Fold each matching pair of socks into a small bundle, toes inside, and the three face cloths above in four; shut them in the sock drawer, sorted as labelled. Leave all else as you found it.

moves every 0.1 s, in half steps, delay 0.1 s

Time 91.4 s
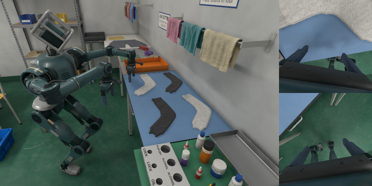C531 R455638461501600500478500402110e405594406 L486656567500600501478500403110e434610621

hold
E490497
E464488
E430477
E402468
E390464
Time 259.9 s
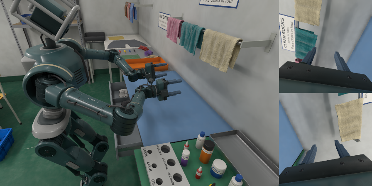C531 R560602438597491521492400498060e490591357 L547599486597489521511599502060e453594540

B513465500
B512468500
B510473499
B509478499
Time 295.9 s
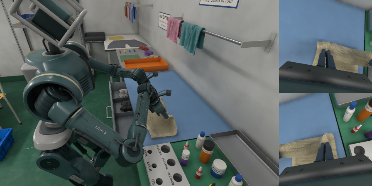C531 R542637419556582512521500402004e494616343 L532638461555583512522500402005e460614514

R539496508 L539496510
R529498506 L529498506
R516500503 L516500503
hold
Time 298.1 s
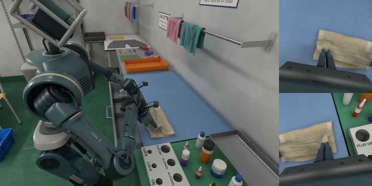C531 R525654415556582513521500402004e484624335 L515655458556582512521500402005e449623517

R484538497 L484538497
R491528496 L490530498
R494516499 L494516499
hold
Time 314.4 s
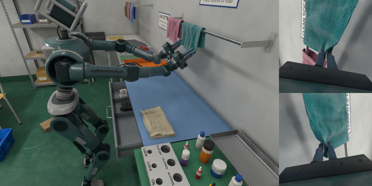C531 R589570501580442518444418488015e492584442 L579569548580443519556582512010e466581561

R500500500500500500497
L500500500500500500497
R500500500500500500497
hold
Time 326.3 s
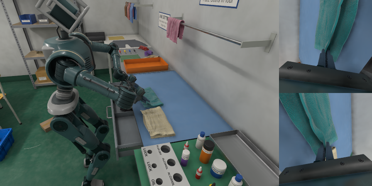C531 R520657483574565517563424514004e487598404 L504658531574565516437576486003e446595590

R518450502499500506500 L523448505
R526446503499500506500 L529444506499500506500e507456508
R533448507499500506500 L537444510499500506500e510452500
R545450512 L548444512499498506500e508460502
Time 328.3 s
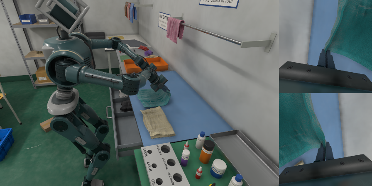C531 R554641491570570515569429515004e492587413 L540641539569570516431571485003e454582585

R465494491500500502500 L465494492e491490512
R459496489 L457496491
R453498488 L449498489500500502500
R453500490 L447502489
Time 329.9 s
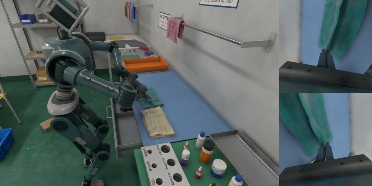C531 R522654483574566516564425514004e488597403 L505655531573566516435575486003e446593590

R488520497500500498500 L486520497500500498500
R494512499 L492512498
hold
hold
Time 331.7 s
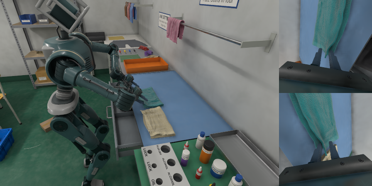C531 R513656481575565516563424514024e486600403 L497657529575564516437577486024e445597590

R478448499501500494500e505486497 L478448497503500495500
R496432507502500490500e510476502 L499430506504500489500
R509418514503500486500e512470509 L514418513503500486500
R512414519503500484500e514470513 L521416517503500484500
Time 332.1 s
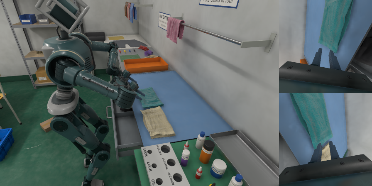C531 R509644481578561517559420513024e487597402 L494645529578560517441580487024e445593591

R516418522504500480500e513474517 L526418520504500480500
R520424523505500475500e512476521 L530424521505500477500
R528430524506500471500e511478523 L534428524506500471500
R533432527509500469500e510482522 L540432525507500469500
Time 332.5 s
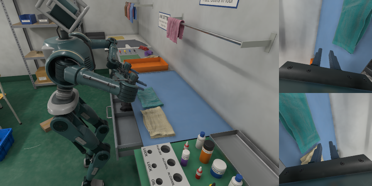C531 R513628486586547519546412510024e490591405 L500629533586547519454588490024e443586595

R541434529509500467500e509480524 L545434528507500467500
R547436530507500467500e509480526 L551436529507500467500
R552440534507500467500 L556440532507500467500
R556444536507500469500 L560444533507500469500
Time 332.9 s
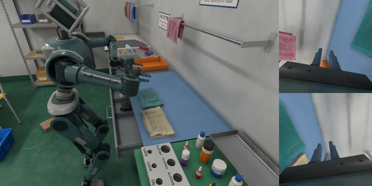C531 R522614492595525521524403505024e492587410 L509615539595525520476597495024e441582598

R554454534506500471500 L558452533506500471500e495486505
R549462529505500475500 L551460527505500475500
R540472523504500480500 L542470523504500480500
R531478519503500486500 L531480517503500486500
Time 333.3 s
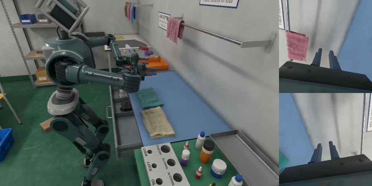C531 R533605499598505521505400501024e493585415 L521606545598505521495600499024e440579599

R516488510502500492500 L518490510502500492500
R505496503
hold
hold
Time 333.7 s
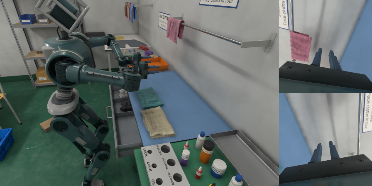C531 R536603500598500521500400500024e493584417 L524604547598500521500600500024e439579599

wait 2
B500501500
B500504500
B500509500
L500500502 B500515500
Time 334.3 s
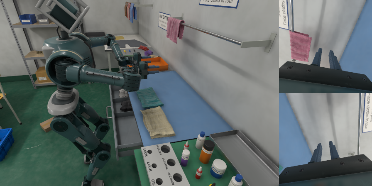C531 R535603501598500521500400500024e493585418 L524604548598500521500600500024e439579600

B500521500
B500525500
B500528500
B500531500
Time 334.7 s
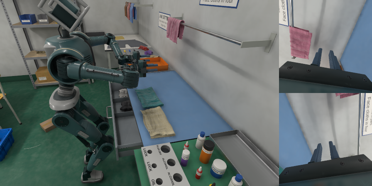C531 R534603510598500521500400500024e492585426 L522604557598500521500600500024e438579607

B501535500
B501537500
B500538500
B500538500
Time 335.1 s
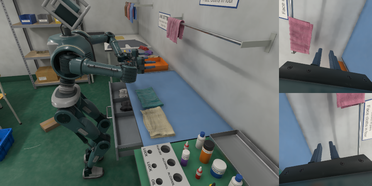C531 R530603527598500521500400500024e488585443 L519604573598500521500600500024e434579625

B500538500
B501537500
B500536500
B500534500
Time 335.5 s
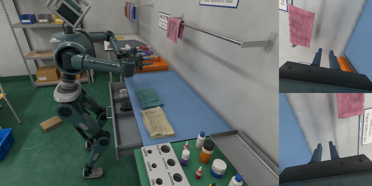C531 R527603542598500521500400500024e485585459 L516604588598500521500600500024e431579640

B500531500
B500527500
B500523500
B500518500
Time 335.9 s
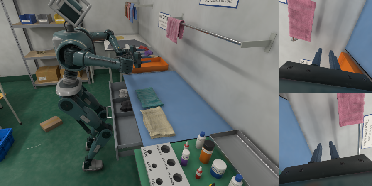C531 R525603552598500521500400500024e483585468 L514604599598500521500600500024e429579650

B501513500
B500508500
hold
hold
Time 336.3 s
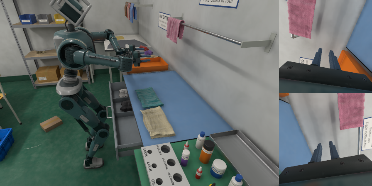C531 R524603557598500521500400500024e482585474 L513604604598500521500600500024e428579656

hold
hold
hold
hold
hold
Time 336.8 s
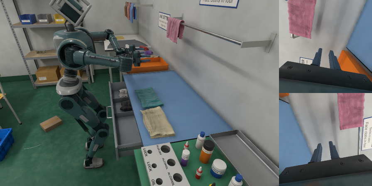C531 R524603557598500521500400500024e482585474 L513604603598500521500600500024e428579656

E500495
E500487
E500481
hold
hold
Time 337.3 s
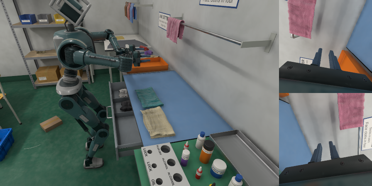C531 R524603557598500521500400500024e482585474 L513604603598500521500600500024e428579656

hold
hold
hold
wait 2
R514494503501500494536 L513492505501500494536
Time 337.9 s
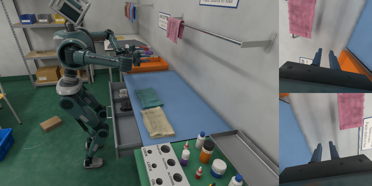C531 R524603557598500521500400500024e482585474 L513604603598500521500600500024e428579656

R529484508503500488500 L531484509503500488500
R548476512504500482500 L548474512504500482500
R560470515505500477500 L560468517505500477500
R568466517506500473500e503494523 L570462519506500473500e523498480
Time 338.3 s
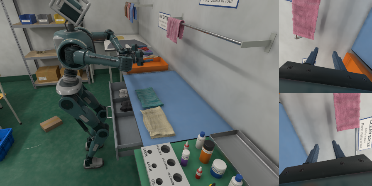C531 R531599559597490521491400498048e482584475 L520600605597490521510600502052e429580655

R572464519506498473500e502492527 L573460522506500473500
R573460520506498471500e501496533 L575458520506500471500
R572462519506500471500e499502541 L573460520506500471500
R572462519506500471500 L573460520506500473500
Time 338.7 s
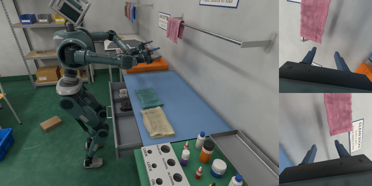C531 R546591563593470520470405493060e482584481 L535592610593469520530595506060e435580650

R574462518506500473500 L573460522506500473500
R572464517506500473500 L571460521506500473500
R566468518505498475500 L566466518505500475500
R552474515505498478500 L552472515505500478500
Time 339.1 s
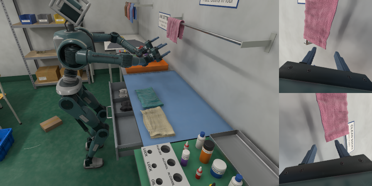C531 R561583566585451518452413490060e481586493 L551583614585451519548587511060e442583641

R537480510503500484500 L539480510503500484500e526506456
R518490504 L519488506e516496475
R506498501 Le506498493
hold
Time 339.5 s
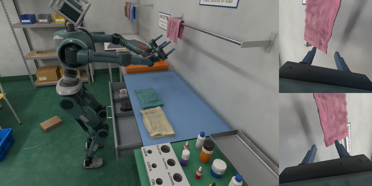C531 R568580568580443518444418488060e478588504 L557579616580443517556582512060e448584632

hold
hold
L500500500
R504496501 L506498501
R514492503 L516494503
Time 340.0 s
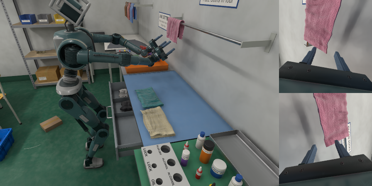C531 R568580568580443518444418488060e478588504 L557579616580443517556582512060e448584632

R522484505 L524488503
R523478505 L525480505500498498500
R522472505 L524474503
R518470504 L520470504
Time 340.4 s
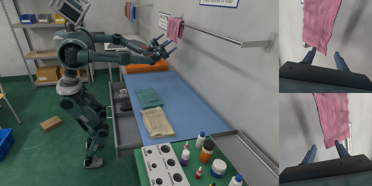C531 R572577569580443518444418488060e477588508 L561577617580442518556582513060e450584629

R514470503 L514470503
R510472502 L508472502
R503478503 L504480501
hold
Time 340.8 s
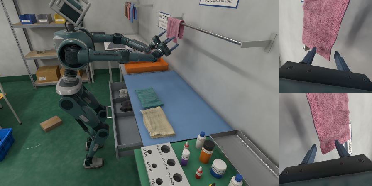C531 R575571569580443518444418488060e476586512 L565571617580442518556582513060e451582626

hold
hold
hold
hold
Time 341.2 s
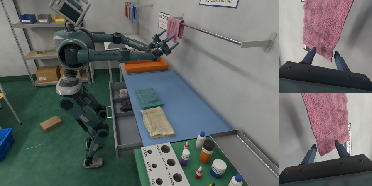C531 R575569570580443518444418488060e476585511 L565570617580442518556582513060e451581627

R500500500500500500495 L500500500500500500495
hold
R500500500500500500495 L500500500500500500495
L500500500500500500495
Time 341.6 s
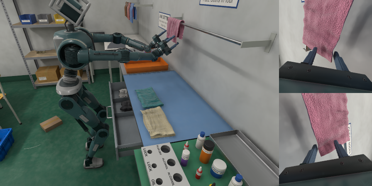C531 R575569570580443518444418488052e476585511 L565570617580442518556582513054e451581627

R500500500500500500495
L500500500500500500495
R500500500500500500495
L500500500500500500495
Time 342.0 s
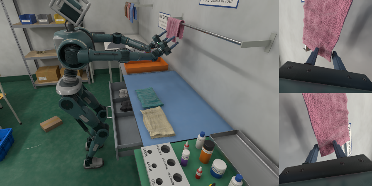C531 R575569570580443518444418488042e476585511 L565570617580442518556582513045e451581627

R500500500500500500495
L500500500500500500495
R500500500500500500495
L500500500500500500495
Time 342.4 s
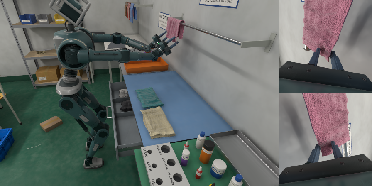C531 R575569570580443518444418488033e476585511 L565570617580442518556582513035e451581627

R500500500500500500495
L500500500500500500495
R500500500500500500495
L500500500500500500495
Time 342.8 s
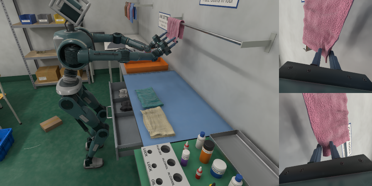C531 R575569570580443518444418488023e476585511 L565570617580442518556582513025e451581627

R500500500500498500495
L500500500500500500495
R500500500500500500495
L500500500500500500495
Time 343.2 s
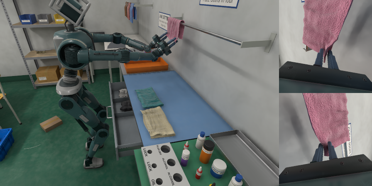C531 R575569570580443518444418487013e476585511 L565570617580442518556582513015e451581627

R500500500500500500496
L500500500500500500497
R500500500500500500497
L500500500500500500497
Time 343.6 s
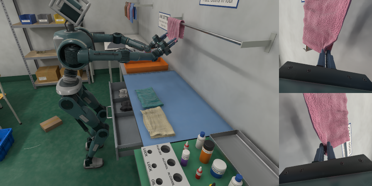C531 R575569570580443518444418487009e476585511 L565570617580442518556582513005e451581627

hold
hold
R500500500500500500497
R500500500500500500504
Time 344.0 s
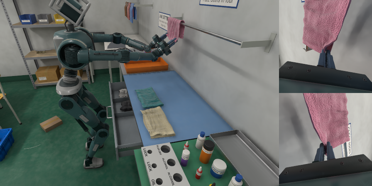C531 R575569570580443518444418488005e476585511 L565570617580442518556582513003e451581627

R500500500500500500504 L500500500500500500504
hold
hold
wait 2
R492500498500500502500 L490500498499500504500
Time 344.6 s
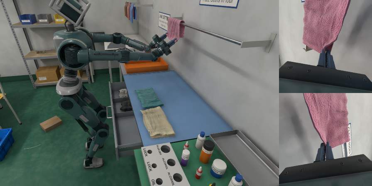C531 R575569570580443518444418488004e476585511 L565570617580442518556582513003e451581627

R483498494499500506500 L478498495499500506500
R473494490498500508500e524470438 L469494493498500508500e479476541
R466492489498500510500 L465492491498502510500
R459492489497500512500 L459494491497502514500
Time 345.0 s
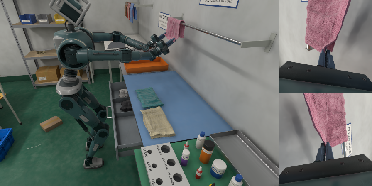C531 R571569568582446519448416488004e479582503 L560569616582446519553584512003e448579632

R453490488497502514500 L451494490497500514500
R446488486497500516500 L444492486497500516500
R442486486496500520500 L440488485496500518500
R436484484495500522500 L436486484495500522500
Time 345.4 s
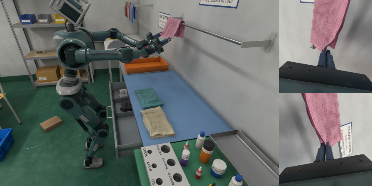C531 R560567566588456519457410490004e482576490 L549568614588456520543590510003e442574642

R434482484495500522500e501466449 L432484483495500523500e459460540
R432482483495500523500e499460459 L430482483495502523500
R432482483495500523500e496462460 L432480483495502523500
R432482483495500523500e495466466 L432482483495500523500
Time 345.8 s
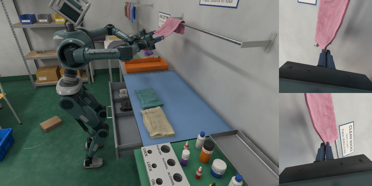C531 R544563562594473521474404494004e482568477 L533564610594474520526596506003e431565653

R434484484497500524500 L432484483495500523500
R432488483495500525500 L432488483495500523500
R430492483494502527500 L432492485495500525500
R428496483493502531500 L430498485491500531500
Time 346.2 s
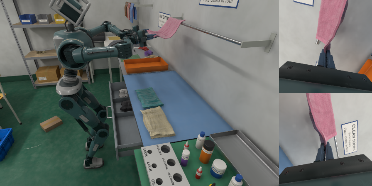C531 R531560558597488522489401498004e481564473 L521562607597488521511599503003e425561657

R428500483492500535500e494472491 L426500484491500535500e467462511
R426502482492500535500e493470494 L426504484492500537500e468458507
R428504483492500537500e494472499 L426506484492500537500
R434506484492502537500 L433508486492500537500
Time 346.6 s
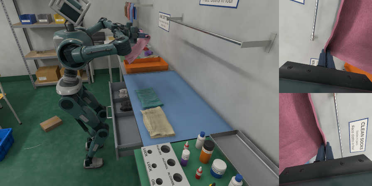C531 R516560555597513522513401503004e480558470 L505561604597513521487599497003e418554659

R442508486492502537500 L439510487492500537500
R447518489492500535500 L447520489492500535500
R451530490493500533500e497486503 L451530490493500533500
R457544491493500531500e493474496 L457544489493500531500
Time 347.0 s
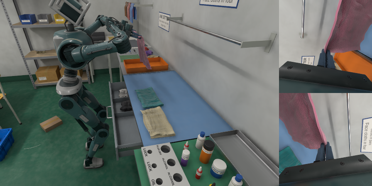C531 R504563552590538520537408508004e480555471 L493564602590538520463593492003e413549660

R463550492494500527500e489468494 L461552492494498529500
R469556493495500525500e495484495 L469556493494498527500
R473556494495500523500e498494498 L475556493495500523500
R478554495495500522500e498496498 L481554494495500522500
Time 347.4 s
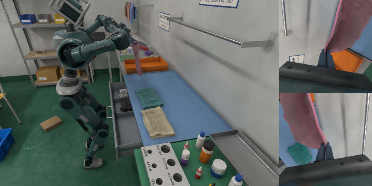C531 R496574550581555518554417512004e478550471 L485575600581556518445583488003e413548660

R484548497496500520500e498500498 L484550497494500517500
R488542497497500516500 L488542497495500515500
R492534498499500512500 L492534498497500512500
R496520499498500508500 L496520499498500508500
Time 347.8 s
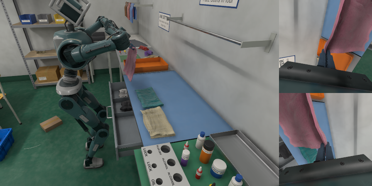C531 R493584549573566517564425514004e478551470 L482585599573566516435575486003e414551660

hold
hold
hold
hold
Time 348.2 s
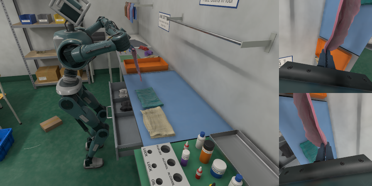C531 R493585549572567516566426515004e479552470 L481586599572567516434574485003e414552660

hold
hold
hold
hold
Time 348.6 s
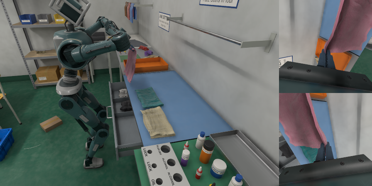C531 R493585549572567516565426515004e479552470 L481586599572567516434574485003e414552660

hold
hold
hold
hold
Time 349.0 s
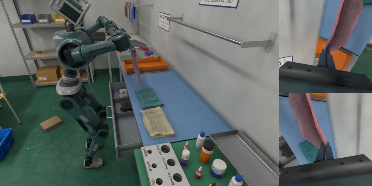C531 R493585549572567516565426515004e479552470 L481586599572567516434574485003e414552660

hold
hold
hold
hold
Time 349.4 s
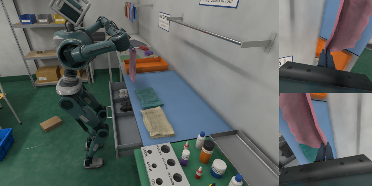C531 R493585549572567516565426515004e479552470 L481586599572567516434574485003e414552660

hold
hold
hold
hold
